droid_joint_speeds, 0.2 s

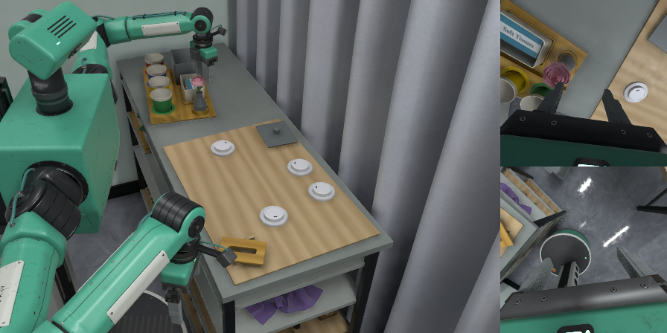R joints 121 85 -101 136 -73 102 -114, 356 -372 260, -1 0 -100, -23 -97 0, 110. L joints 100 104 -92 109 89 -98 38, 362 636 189, 0 1 -100, 56 -83 -1, 66. Torso joints 623. Base. Camera 450 -998 1080, 4 78 -63, 100 -4 1

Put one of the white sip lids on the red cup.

[0.00, 0.00, 0.00, 0.00, 0.00, 0.00, 0.00, 0.00, -0.17, -0.22, -0.07, 0.38, 0.03, 0.23, 0.09, 0.40, 0.000, 0.000, 0.000, 0.00]
